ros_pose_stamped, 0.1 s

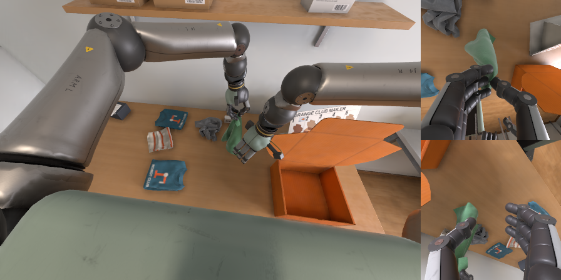R 401 -102 1140, 0 14 -99, -71 69 10, 50, tips 0 -35 145, 23 33 147, 0 33 147, -23 33 147. L 584 -60 1153, 0 -21 -98, 1 -98 21, 0, tips 0 7 143, 23 -5 145, 0 -11 146, -23 -5 144. Base. Head 7 57. Camera 126 8 1630, 53 7 -84, 13 -99 0
right_pose: {position: {x: 0.4014, y: -0.1019, z: 1.1399}, orientation: {x: -0.386, y: 0.920, z: 0.063, w: 0.025}}
right_gripper: {position: 0.0496}
right_thumb: {thumb_x: 0.0000, thumb_y: -0.0345, thumb_z: 0.1450}
right_index: {index_x: 0.0230, index_y: 0.0327, index_z: 0.1466}
right_middle: {middle_x: 0.0000, middle_y: 0.0328, middle_z: 0.1466}
right_ring: {ring_x: -0.0230, ring_y: 0.0327, ring_z: 0.1467}
left_pose: {position: {x: 0.5836, y: -0.0602, z: 1.1529}, orientation: {x: 0.995, y: 0.003, z: -0.001, w: 0.104}}
left_gripper: {position: 0.0002}
left_thumb: {thumb_x: 0.0000, thumb_y: 0.0072, thumb_z: 0.1429}
left_index: {index_x: 0.0230, index_y: -0.0053, index_z: 0.1449}
left_middle: {middle_x: 0.0000, middle_y: -0.0107, middle_z: 0.1464}
left_ring: {ring_x: -0.0230, ring_y: -0.0052, ring_z: 0.1444}
base: {forward: 0.0000, left: 0.0000, turn_left: 0.000}
head: {pan: 0.129, tilt: 0.999}

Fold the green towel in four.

right_pose: {position: {x: 0.4014, y: -0.1018, z: 1.1400}, orientation: {x: -0.386, y: 0.920, z: 0.062, w: 0.025}}
right_gripper: {position: 0.0501}
right_thumb: {thumb_x: 0.0000, thumb_y: -0.0343, thumb_z: 0.1451}
right_index: {index_x: 0.0230, index_y: 0.0330, index_z: 0.1467}
right_middle: {middle_x: 0.0000, middle_y: 0.0331, middle_z: 0.1466}
right_ring: {ring_x: -0.0230, ring_y: 0.0330, ring_z: 0.1467}
left_pose: {position: {x: 0.5837, y: -0.0602, z: 1.1530}, orientation: {x: 0.995, y: 0.003, z: -0.001, w: 0.104}}
left_gripper: {position: 0.0000}
left_thumb: {thumb_x: 0.0000, thumb_y: 0.0031, thumb_z: 0.1411}
left_index: {index_x: 0.0230, index_y: -0.0050, index_z: 0.1448}
left_middle: {middle_x: 0.0000, middle_y: -0.0046, middle_z: 0.1443}
left_ring: {ring_x: -0.0230, ring_y: -0.0054, ring_z: 0.1447}
base: {forward: 0.0000, left: -0.0001, turn_left: 0.000}
head: {pan: 0.130, tilt: 0.998}
